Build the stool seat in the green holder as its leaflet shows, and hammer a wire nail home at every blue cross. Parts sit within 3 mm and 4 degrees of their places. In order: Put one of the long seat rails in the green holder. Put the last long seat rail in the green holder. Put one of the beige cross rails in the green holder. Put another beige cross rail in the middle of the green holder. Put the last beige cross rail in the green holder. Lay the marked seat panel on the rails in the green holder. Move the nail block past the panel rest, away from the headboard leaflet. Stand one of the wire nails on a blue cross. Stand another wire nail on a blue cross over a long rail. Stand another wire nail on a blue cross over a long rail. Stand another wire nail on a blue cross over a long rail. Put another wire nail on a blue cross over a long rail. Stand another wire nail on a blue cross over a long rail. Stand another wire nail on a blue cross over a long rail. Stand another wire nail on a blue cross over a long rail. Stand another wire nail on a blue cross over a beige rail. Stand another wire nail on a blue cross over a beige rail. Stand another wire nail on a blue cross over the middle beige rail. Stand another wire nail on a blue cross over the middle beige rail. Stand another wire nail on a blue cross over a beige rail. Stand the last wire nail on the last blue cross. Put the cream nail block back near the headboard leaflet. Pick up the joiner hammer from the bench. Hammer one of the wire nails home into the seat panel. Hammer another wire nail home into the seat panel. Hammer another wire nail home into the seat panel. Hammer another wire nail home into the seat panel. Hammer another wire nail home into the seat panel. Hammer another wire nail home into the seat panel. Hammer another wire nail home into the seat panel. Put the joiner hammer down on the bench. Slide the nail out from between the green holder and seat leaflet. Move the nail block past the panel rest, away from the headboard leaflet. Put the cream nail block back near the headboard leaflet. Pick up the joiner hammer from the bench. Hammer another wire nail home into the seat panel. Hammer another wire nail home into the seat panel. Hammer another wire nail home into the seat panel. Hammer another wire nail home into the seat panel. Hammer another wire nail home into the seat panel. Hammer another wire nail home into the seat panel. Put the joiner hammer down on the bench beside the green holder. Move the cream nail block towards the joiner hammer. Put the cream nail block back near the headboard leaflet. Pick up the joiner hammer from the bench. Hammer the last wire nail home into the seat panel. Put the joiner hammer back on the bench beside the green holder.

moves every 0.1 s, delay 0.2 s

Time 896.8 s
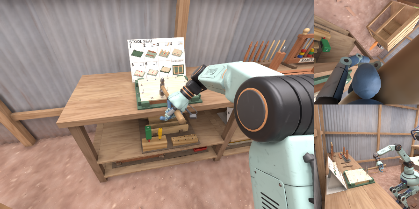C538 R503604362434572480433431473027t500499636i484490578m538478558e548531293 E490538

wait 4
R498457497509500501500
R498432494514500501500
R501503496500500500500
R503583503484500499500
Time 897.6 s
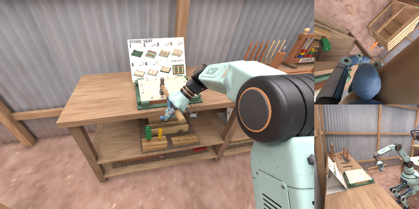C538 R503603362434573481433431473027t500499636i484489579m538478558e548528289 E490538

R500522505497500500500
R499427498517500500500
R502479498503501500500i530524441
R503570503486502499500
